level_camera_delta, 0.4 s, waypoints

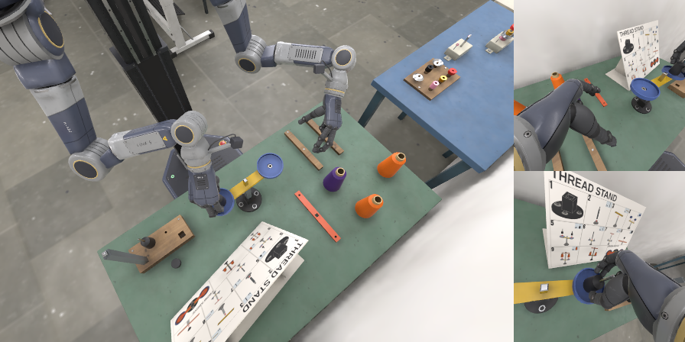R -124 697 217, 6 100 4, 8 4 -100, 39, tips 15 20 124, 24 73 125, 7 74 125, -10 41 65, -22 40 59. L 159 697 429, -56 79 -23, -37 0 93, 96, tips 15 11 124, 24 -103 125, 6 -104 125, -10 -40 66, -22 -39 60. Base. Camera 900, -1 92 40, 100 1 0

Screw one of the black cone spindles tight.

R500499500493403496499t500500500i500500500m500500500r500499501l500499501 L499500501t500499500i500498500m500500500r500500500l500500500 B500500500
